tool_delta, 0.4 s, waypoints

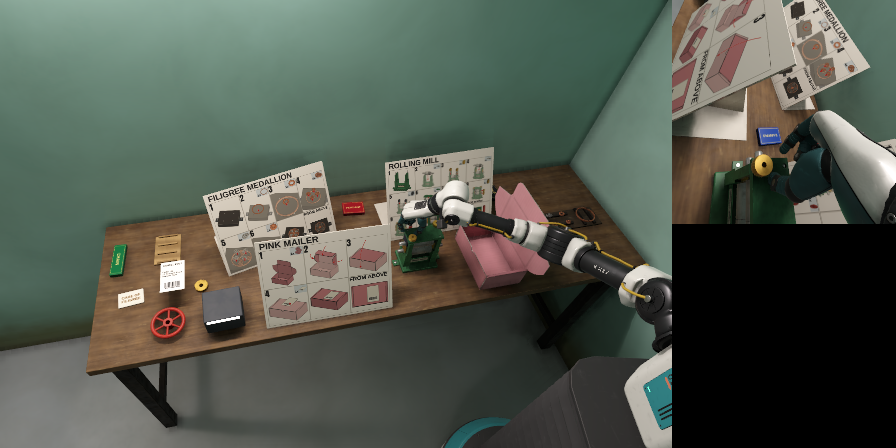R 283 1141 909, 0 100 0, -95 0 30, 16, tips 15 25 125, 15 69 125, 7 44 74, -10 41 65, -21 39 60. Base. Camera 1319, 3 77 63, 100 -3 0

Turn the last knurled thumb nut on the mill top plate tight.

R536472500500500500499t502501499i500500500m500500499r500500500l500500500 B500500500
